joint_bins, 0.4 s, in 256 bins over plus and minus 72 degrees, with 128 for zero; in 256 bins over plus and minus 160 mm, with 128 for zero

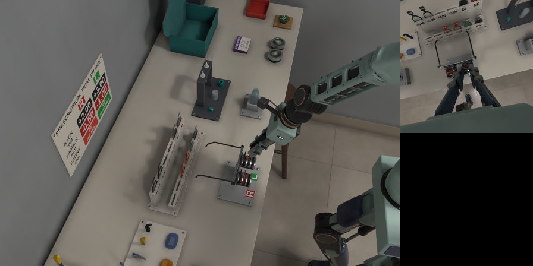R joints -15 16 -35 137 65 15 108, 450 -100 177, 40 -3 -91, -9 -100 -1, 17. Torso joints 401. Camera 489 653 1247, 10 -59 -80, -98 -18 0

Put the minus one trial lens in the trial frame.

139 132 139 129 152 125 104 21 128
